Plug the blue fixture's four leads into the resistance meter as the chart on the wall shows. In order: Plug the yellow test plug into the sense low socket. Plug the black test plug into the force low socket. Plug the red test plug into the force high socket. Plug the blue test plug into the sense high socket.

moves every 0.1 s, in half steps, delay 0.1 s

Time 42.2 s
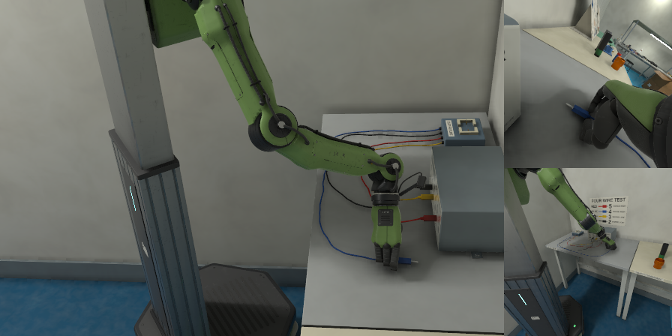C533 R563762535507599492477494403007t518532606i518563608m507544574r490540566e500681561

Rt500499501
R499502498
Rt500501501i500498500
Rt500504501i500495500
hold
Ri500495500
Ri500495500
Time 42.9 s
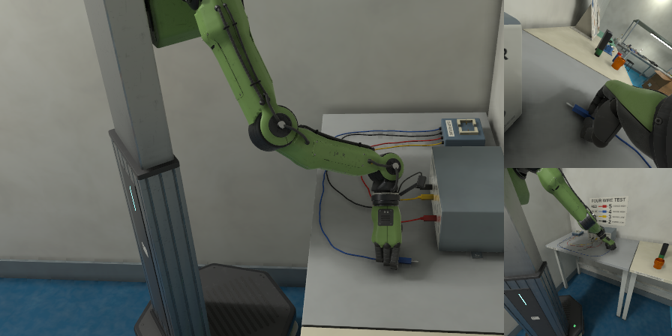C533 R563762535507599492477494403001t517536605i518559608m507544574r490540566e500681562

Rt500501501i500495500
Rt500496501i501495500
Rt500498500i500499499
R497504499t500501499i500498498m500500499r500500499
Rt501505498i501497497m500500497r500500497
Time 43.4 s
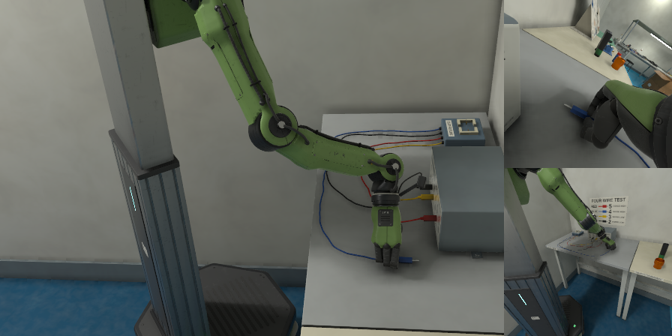C533 R563762535507599492477494403000t518535605i519554608m507544574r490540566e500681561

Ri501496498
Rt501505499i501495498m500500497r500500497
Rt500504499m500500497r500500497
Rm500500497
Rt500505499i501495498m500500497r500500497
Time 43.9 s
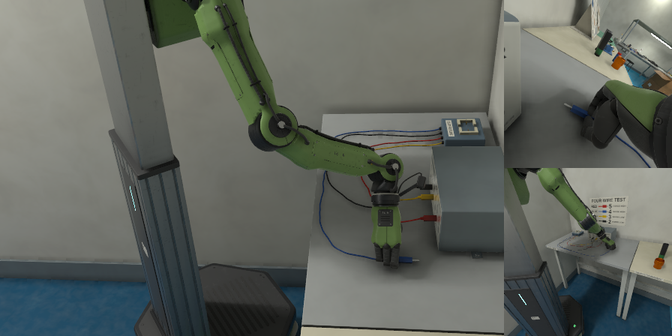C533 R563762535507599492477494403000t518537605i519553607m507544570r490540561e500681562

Rm500500497r500501497
hold
Rm500500497r500501498
hold
R499498498i500494497m500500497r500501498
R499492498498500501500
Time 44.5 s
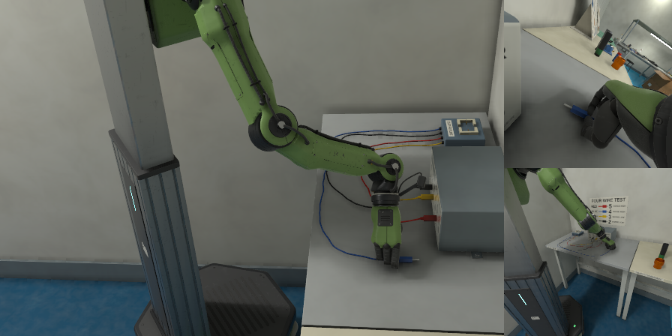C533 R563762535507599492477494403000t518537605i520553607m507544565r490541558e500681562

R499486498i501495498m500501498r500501499
R498480501496500502500t500502499i500497498
R499470507496500502500i500497499m500501501r500500501
R502464513496500500500m500500503r500500502
R505462529
